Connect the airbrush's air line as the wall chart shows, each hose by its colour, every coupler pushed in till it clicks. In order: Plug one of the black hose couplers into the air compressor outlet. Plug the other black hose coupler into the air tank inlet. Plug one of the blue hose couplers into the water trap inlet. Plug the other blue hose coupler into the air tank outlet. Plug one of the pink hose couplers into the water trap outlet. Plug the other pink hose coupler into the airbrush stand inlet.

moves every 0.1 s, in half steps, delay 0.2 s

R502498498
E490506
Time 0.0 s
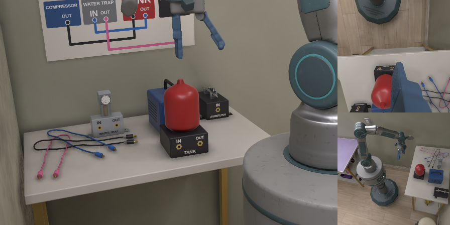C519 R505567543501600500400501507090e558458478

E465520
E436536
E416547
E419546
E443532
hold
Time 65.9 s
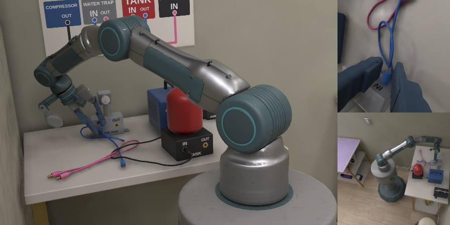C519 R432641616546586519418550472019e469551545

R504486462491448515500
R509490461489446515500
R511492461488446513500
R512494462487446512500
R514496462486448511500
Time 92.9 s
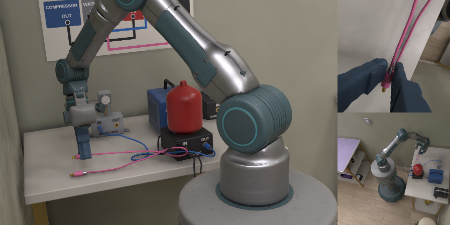C519 R432642559510595469530468410012e482520531

hold
hold
hold
hold
hold
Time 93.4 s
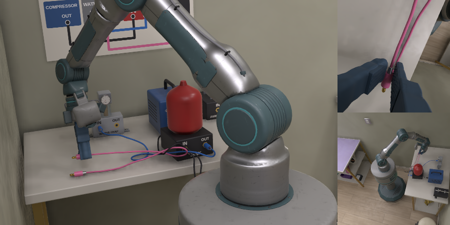C519 R432642559510595469530468410012e482520531

R503494499500502500500
R504486506500508500500
R507472516498516499500
R512454535497528501500
R517442550496540501500
R518444559493550502500
R518458563494554501500
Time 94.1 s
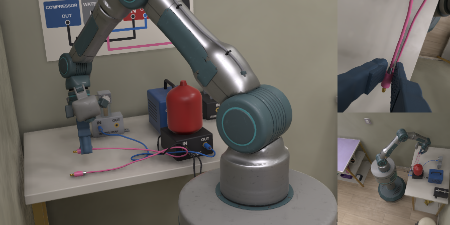C519 R434635564506594467516467407012e487517533

R519474565494556501500
R519484566494556502500
R519492567494556504500
R518496566495556505500
R518502565495556505500
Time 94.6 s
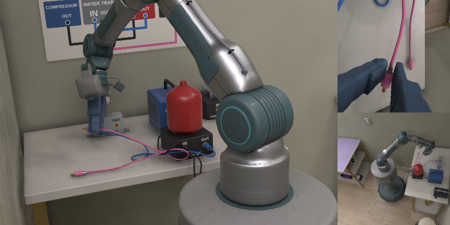C519 R438628580488592463473461412012e496517541

R520504567496556506500
R521512568496554506500
R519520568497554507500
R518534567497556510500
R518544567497556511500
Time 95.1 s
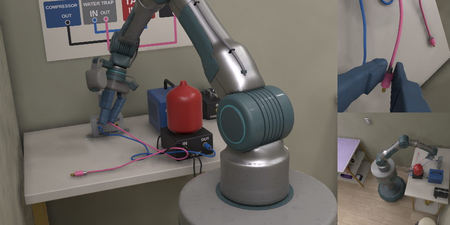C519 R442630598467590470437455436012e504520549

R519552566498552511500
R518552560498546509500
R513540543500536507500
R509524527500524504500
R504508511
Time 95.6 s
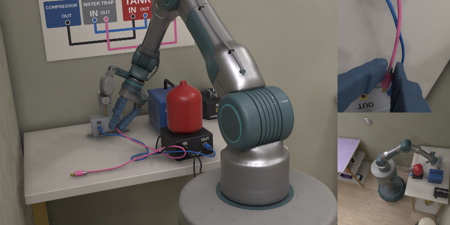C519 R446642614450585485420448471012e508526557

hold
R501498498502500501500
hold
hold
hold
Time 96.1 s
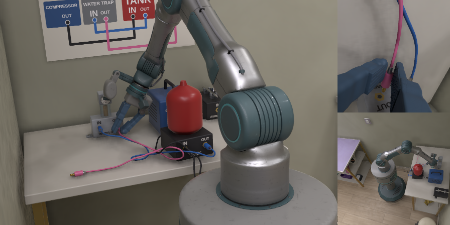C519 R447645617448585489419447476012e509527557

R502496501498498499500
R503494503494498498500
R504494506493496497500
R503494510493496497500
R502496512494496498500
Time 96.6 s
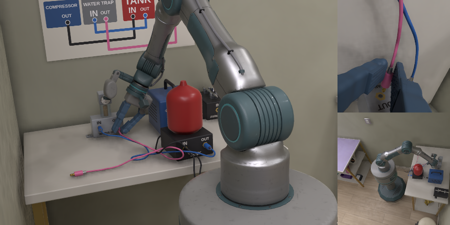C519 R447644617449585487418447477012e509527558

R500496511
R499496513
R496496514
R495496517
R494496519
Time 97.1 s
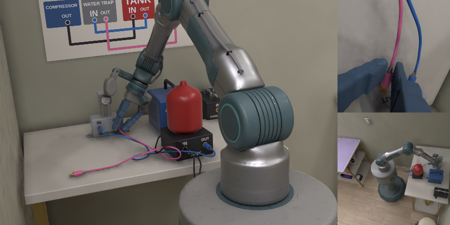C519 R447644620451585482418448477012e508532561

R494496519
R494496519
hold
hold
hold
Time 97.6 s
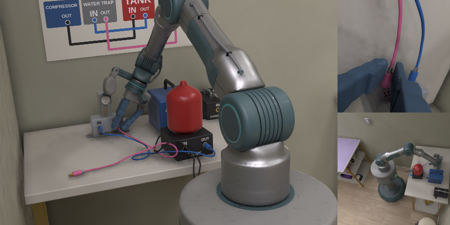C519 R446644623451585482418448477012e508534562

hold
R498496506
R500496500
R502496494
R504496491
R504496491
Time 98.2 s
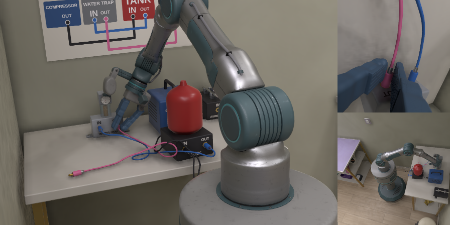C519 R446644623450585483418447477012e508533562

hold
hold
R504496491499500502510
R504496491499500502508
hold
hold
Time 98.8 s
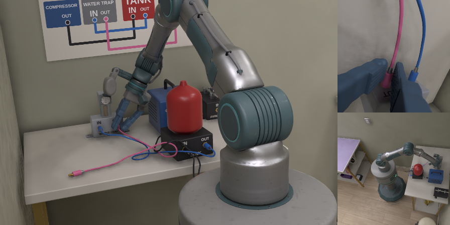C519 R446644622450585483418447477014e508532562

R503496499
R506488496
R510474491501498498500
R515458485501496498500
R512444472502486496500
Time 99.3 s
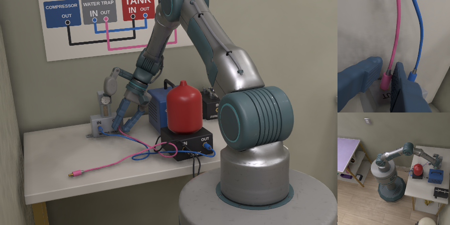C519 R447643621450585483419447477020e509531560

R504436456502474495500
R491440443503460493500
R483454430505450491500
R478470425505444492500
R476482422506442492500
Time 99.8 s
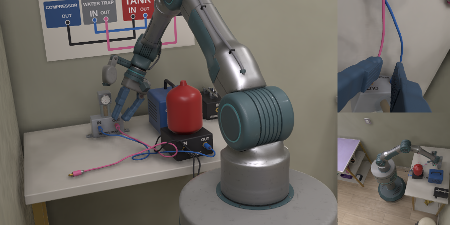C519 R448631614456587477422450463020e509523555

R478492423507444493500
R477498424506444495500
R477500425505444496503
R479502426505444497503
R478502426507444497500
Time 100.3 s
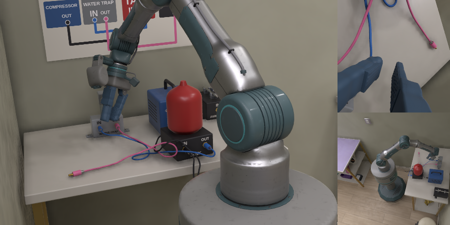C519 R441627593478591465450459424020e499520546

R477504425508444497500
R476506426506444498500
R478510427504444499500
R478518429504444502500
R476528429504444502500
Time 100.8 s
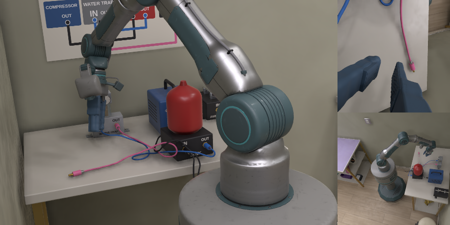C519 R435629575498593464492464407023e490518537

R477542428504444501500
R479550431504448501500
R483548444502456501500
R489534460502470501500
R493520478502484501500
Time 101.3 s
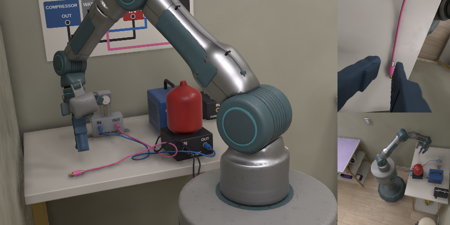C519 R430638560512594469533467411023e482520531

R499506490499494502500
hold
R501496498
hold
hold
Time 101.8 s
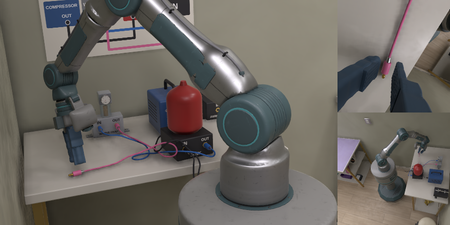C519 R428643555516594471546467417023e478522529

hold
R502506497502500501497
R502516497503500499494
R504524493
R504528493
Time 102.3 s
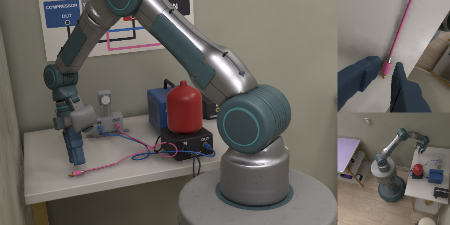C519 R428645554516595472546468417019e477523529

R505528492
R505524492
R504516493
R504510493
hold
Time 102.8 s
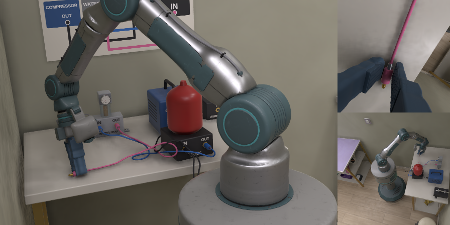C519 R429651553516595472545468417017e475525529

hold
R503504495498502499483
hold
hold
hold
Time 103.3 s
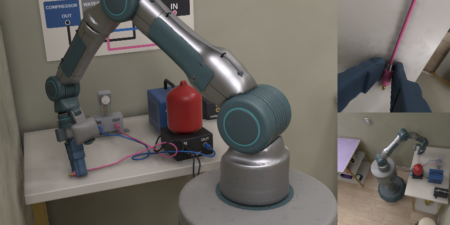C519 R429652553516595472545468417013e475525530

hold
hold
R502496497
R502490497
R502474501
R501454503
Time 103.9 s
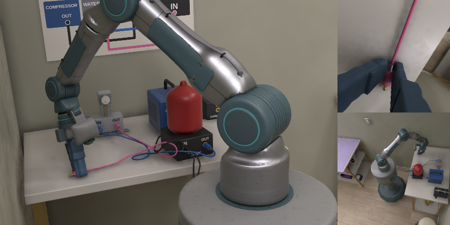C519 R429652552516595471545467417012e475525530

R500446504
R498454503
R499470502
R500486500
hold
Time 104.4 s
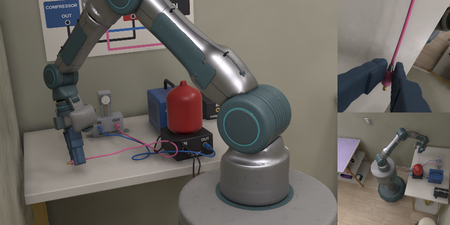C519 R428642554516595472545468417012e478521528

hold
R513486506500504500500
R524474518500510500500
R545454537499518502500
R561444550499526502500
R575440563500534500500
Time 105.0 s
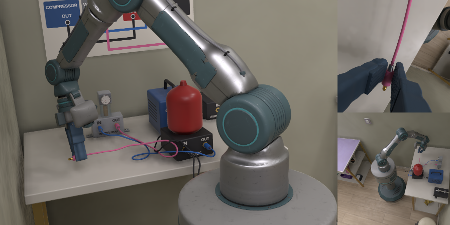C519 R431639556514595471541467415012e483518529

R583448568498536499500
R587456573498538499500
R588464573498538499500
R587468572498538500500
R581472568498536500500
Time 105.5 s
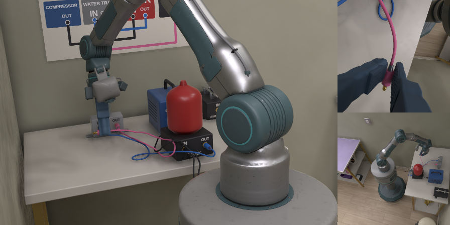C519 R448627571505594467517466407012e496511533

R562478553500528500500
R540486532500518498500
R520492512500508498500
hold
R502498500502500500500
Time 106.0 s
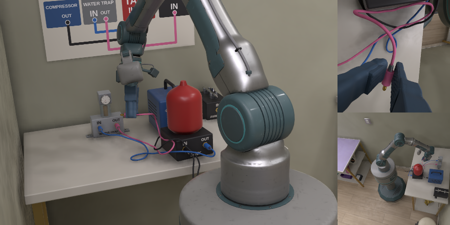C519 R466621586496594465491465407012e508509539

hold
hold
R512494506500504502500
R525490517498510502500
R546484536498520502500
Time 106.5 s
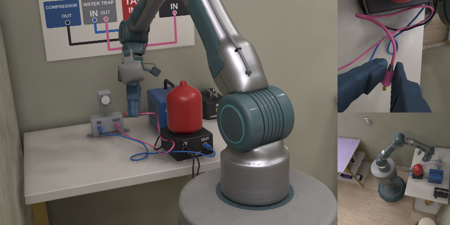C519 R466621587496594466490466407012e509509539

R559482548498528502500
R572478557498532502500
R576478559498534500500
R580480558498534500500
R582484556500534500500
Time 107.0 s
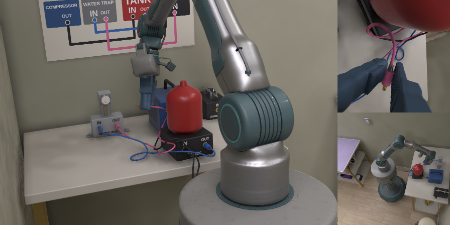C519 R479617598487593466472463411012e519509544

R587486550498534501500
R590488545498534501500
R594492539498536501500
R596498533498534501500
R594504532497534502500
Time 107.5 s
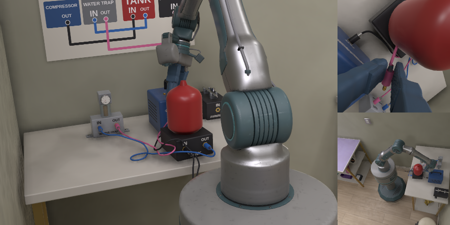C519 R498614610477592469449461423012e528510547

R591514535496532501500
R583528543497532500500
R573542549497530500500
R563554555496528501500
R555560558496528502500
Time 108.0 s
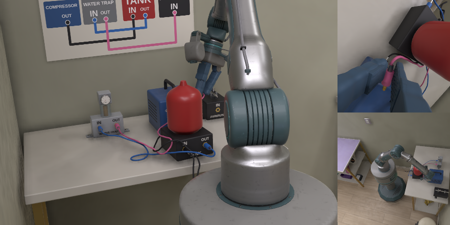C519 R520618620467591474430458442012e541513552

R547564560496528502500
R538566560498528503500
R534566558498526503500
R532562553498522503500
R524546540499518502500
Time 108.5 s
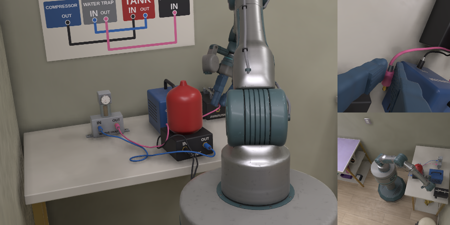C519 R535635636458589480418454465012e552533567

R514528527501512503500
R506510511502506501500
hold
hold
hold
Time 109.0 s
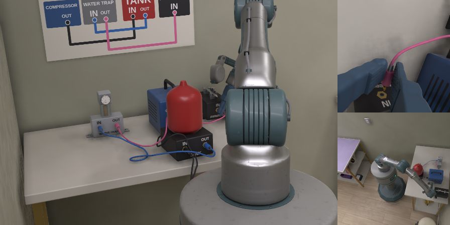C519 R539644644455588484416452475012e555541572

hold
hold
R496498498
hold
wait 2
R500496500
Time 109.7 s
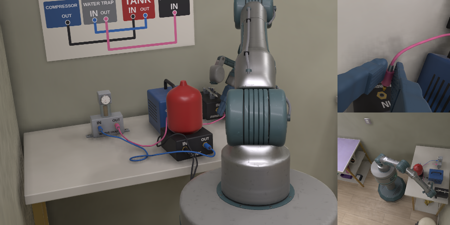C519 R539644644455588484416452475012e555541572

R498496504499500502500
R496498509
R495500511
R495498511
R495496511
R495496511
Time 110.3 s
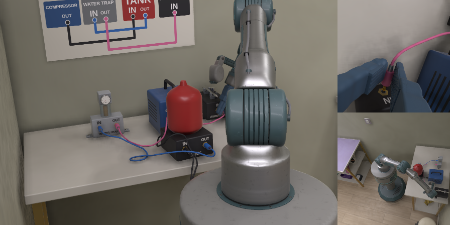C519 R538644646454587483416451475012e555544573

R495498513
R493498517
R494498519
R493498517
R494498519
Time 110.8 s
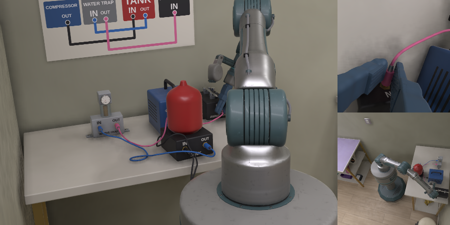C519 R537644649454587482416451476012e554548575

hold
hold
hold
R493498517504500500500
R495498511
